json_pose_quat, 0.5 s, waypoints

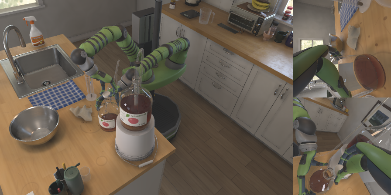R 375 -691 291, 0 0 -100, 73 68 0, 38, tips 15 14 146, 23 67 144, 6 67 144. L 353 -663 121, 55 -54 -64, 71 71 1, 118, tips 15 32 138, 23 -112 143, 6 -113 143. Camera 1194 -1096 1125, -55 47 -69, 61 79 5
{"right": {"position": [0.375, -0.691, 0.291], "rotation": [0.001, -0.401, -0.916, 0.001], "gripper": 0.038, "thumb": [0.015, 0.014, 0.146], "index": [0.023, 0.067, 0.144], "middle": [0.006, 0.067, 0.144]}, "left": {"position": [0.353, -0.663, 0.121], "rotation": [0.393, 0.347, 0.837, -0.159], "gripper": 0.118, "thumb": [0.015, 0.032, 0.138], "index": [0.023, -0.112, 0.143], "middle": [0.006, -0.113, 0.143]}}

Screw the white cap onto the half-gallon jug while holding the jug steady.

{"right": {"position": [0.365, -0.683, 0.276], "gripper": 0.024, "thumb": [0.016, 0.028, 0.148], "index": [0.022, 0.058, 0.142], "middle": [0.006, 0.063, 0.142]}, "left": {"position": [0.352, -0.665, 0.120], "rotation": [0.392, 0.347, 0.836, -0.161], "gripper": 0.113, "thumb": [0.016, 0.018, 0.144], "index": [0.022, -0.101, 0.145], "middle": [0.006, -0.106, 0.144]}}
